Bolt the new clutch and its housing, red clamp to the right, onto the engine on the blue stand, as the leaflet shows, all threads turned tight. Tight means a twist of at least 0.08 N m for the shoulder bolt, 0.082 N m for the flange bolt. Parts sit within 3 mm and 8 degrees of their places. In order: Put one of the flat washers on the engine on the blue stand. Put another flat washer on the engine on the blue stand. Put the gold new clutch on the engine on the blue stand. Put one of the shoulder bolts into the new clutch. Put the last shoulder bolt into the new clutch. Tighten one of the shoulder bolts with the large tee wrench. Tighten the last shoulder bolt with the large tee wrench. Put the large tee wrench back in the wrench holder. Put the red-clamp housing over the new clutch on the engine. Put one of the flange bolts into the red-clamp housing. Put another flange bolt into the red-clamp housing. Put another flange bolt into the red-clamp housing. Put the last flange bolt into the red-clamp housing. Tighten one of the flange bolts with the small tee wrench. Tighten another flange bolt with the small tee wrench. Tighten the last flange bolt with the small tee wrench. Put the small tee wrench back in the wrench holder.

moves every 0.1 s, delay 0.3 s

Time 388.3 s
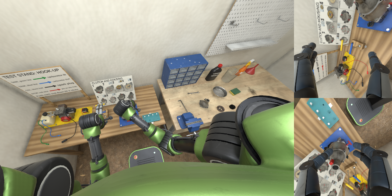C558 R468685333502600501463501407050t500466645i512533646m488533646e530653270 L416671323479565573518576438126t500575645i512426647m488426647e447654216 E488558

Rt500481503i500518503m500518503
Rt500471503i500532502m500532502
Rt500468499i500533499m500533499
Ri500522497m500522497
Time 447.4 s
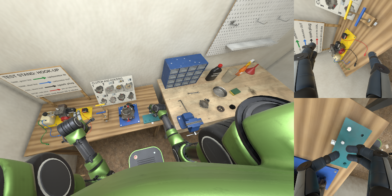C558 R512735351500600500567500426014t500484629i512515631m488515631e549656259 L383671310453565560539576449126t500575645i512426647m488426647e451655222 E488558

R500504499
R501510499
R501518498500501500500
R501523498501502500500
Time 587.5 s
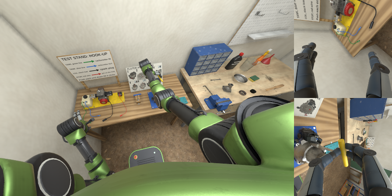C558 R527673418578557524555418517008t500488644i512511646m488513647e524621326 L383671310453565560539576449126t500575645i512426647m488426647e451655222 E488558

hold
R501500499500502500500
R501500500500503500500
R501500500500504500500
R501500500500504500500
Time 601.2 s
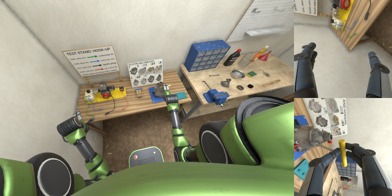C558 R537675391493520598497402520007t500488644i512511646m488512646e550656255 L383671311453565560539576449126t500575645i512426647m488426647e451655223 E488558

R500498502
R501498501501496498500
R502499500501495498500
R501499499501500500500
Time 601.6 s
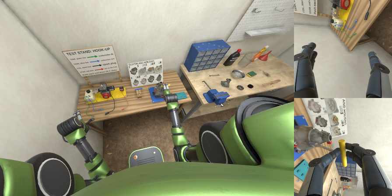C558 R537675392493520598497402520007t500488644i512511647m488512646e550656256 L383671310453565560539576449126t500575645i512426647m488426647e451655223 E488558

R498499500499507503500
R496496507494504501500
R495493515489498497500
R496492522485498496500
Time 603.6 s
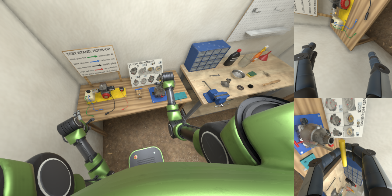C558 R533672408497558582488419557007t500488644i512511646m488512646e545650290 L383671310453565560539576449126t500575645i512426647m488426647e451655222 E488558

R497500506501550500500
R498500508500558500500
R499500509500565500500i500478488m500476487
R501500509500566500500
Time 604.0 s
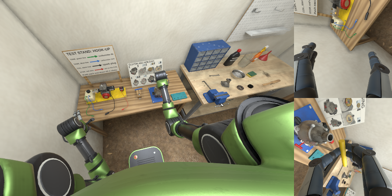C558 R533672409528557577510418557007t500488644i512511646m488512646e541648294 L383671310453565560539576449126t500575645i512426647m488426647e451655222 E488558

R503499507501562500500
R504499506501554501500t500520491i500481490m500478489
R504499502501539501500t500509496i500491496m500490496
Rt500499500i500501500m500500501
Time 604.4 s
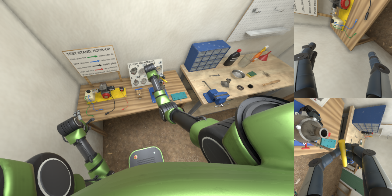C558 R534672412573557539545418535007t500488644i512510646m488512646e531636312 L383671311453565560539576449126t500575645i512426647m488426647e451655222 E488558

R502499497500508501500t500499500i500502500m500502500
Rt500498500i500503500m500503500
Rt500497500i500503500m500503499
Rt500496500i500503500m500503500
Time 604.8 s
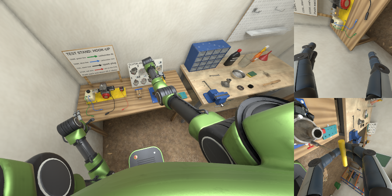C558 R535672412582557505556418513010t500486645i512512647m488514647e526618329 L383671310453565560539576449126t500575645i512426647m488426647e451655221 E488558

Ri500503500m500502500
Ri500504500m500502500
hold
Rt500499500
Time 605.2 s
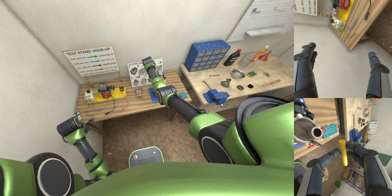C558 R535672412582557505556418513017t500482645i512515647m488517646e526617330 L383671310453565560539576449126t500575645i512426647m488426647e451655222 E488558

Rm500501500
hold
R501499499t500499501
hold
R498496499
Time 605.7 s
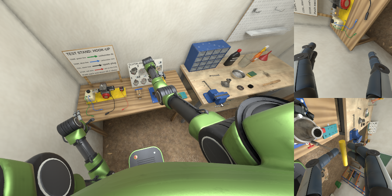C558 R535672412582557505556418513021t500481645i512519647m488518646e526618329 L383671310453565560539576449126t500575645i512426647m488426647e451655222 E488558

R494492498501499500500
R491483497502494500500
R492474494502486501500
R495472491503473502500
R498475487503460502500
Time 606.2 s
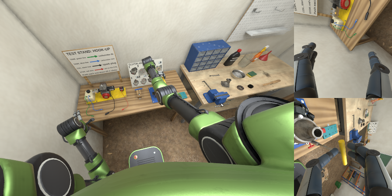C558 R533670412582557507556418513022t500480646i512519647m488519646e525619328 L383671310453565560539576449126t500575645i512426647m488426647e451655222 E488558

R501484484502447501500
R504491483501437500500
R507497482501431500500
R509499484501428500500
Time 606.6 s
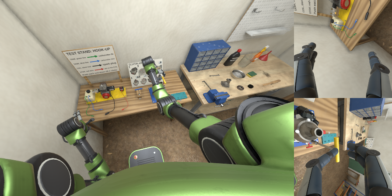C558 R532662410573559534552419528022t500480646i512519647m488519646e528630319 L383671310453565560539576449126t500575645i512426647m488426647e451655222 E488558

R512499486501427500500
R514499489500427500500
R515499492500426500500
R515499495500426500500
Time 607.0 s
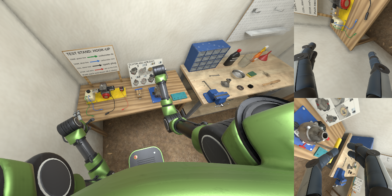C558 R533661407526559577517419556022t500480646i512519647m488519646e538646298 L383671310453565560539576449126t500575645i512426647m488426647e451655222 E488558

R516499498500426501500
R516498501499427501500
R516498505499427500500
R514498508499427500500
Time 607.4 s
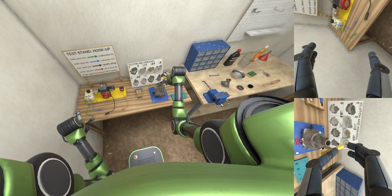C558 R536661405459559569468419550022t500480646i512519647m488519646e549649294 L383671311453565560539576449126t500575645i512426647m488426647e451655223 E488558

R511498508500435500500
R507497506500447500500
R503497502500466500500
R501498499500482499500
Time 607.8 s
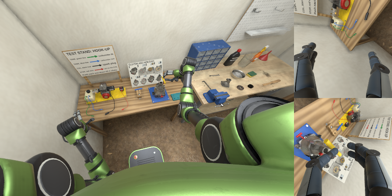C558 R540661406419559506441419504022t500480646i512519647m488519646e560631320 L383671310453565560539576449126t500575645i512426647m488426647e450655222 E488558

hold
hold
hold
hold
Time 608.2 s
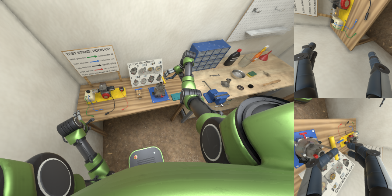C558 R541661406421559481443419487022t500480646i512519647m488519646e561622329 L383671310453565560539576449126t500575645i512426647m488426647e451655222 E488558

hold
hold
R499499499
R499499499
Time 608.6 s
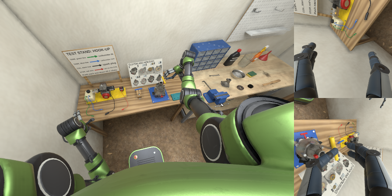C558 R541661406421559481443419487022t500480646i512519647m488519646e561622329 L383671310453565560539576449126t500575645i512426647m488426647e451655222 E488558

hold
R499499499
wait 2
R499507499500499500500
R499515499500498500500
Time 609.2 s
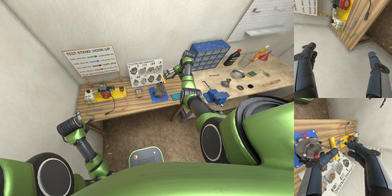C558 R541661407421559481442419487022t500480646i512519647m488519646e561621329 L383671310453565560539576449126t500575645i512426647m488426647e451655222 E488558

R498522499500497500500
R497524498500497500500t500505500i500496500m500497500
R494521497t500506500i500495500m500496500
R492515496501499500500t500506500i500495500m500496500
R493508497t500506500i500495500m500496501
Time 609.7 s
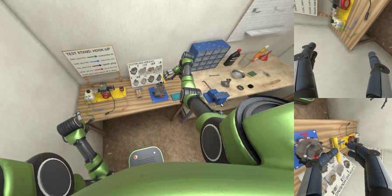C558 R541665407422559480443419486022t500480646i512519647m488519646e561621330 L383671310453565560539576449126t500575645i512426647m488426647e451655222 E488558

R496503497t500506500i500495500m500496500
Rt500504500i500499500m500499500
R499501498500501500500t500510495i500490496m500492496
R499501498500510500500t500519489i500482492m500483493
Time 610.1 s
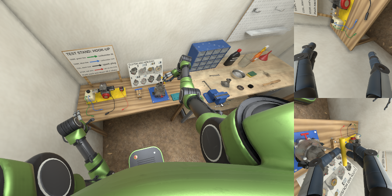C558 R539671406422559478443419484012t500486646i512514647m488515647e560621329 L383671310453565560539576449126t500575645i512426647m488426647e451655222 E488558

R497500496500522500500t500526484i500476488m500477489
R495501494500540500500
R493501492500556500500t500521488i500475488m500477489
R491505492499566500500t500505497i500485493m500486494
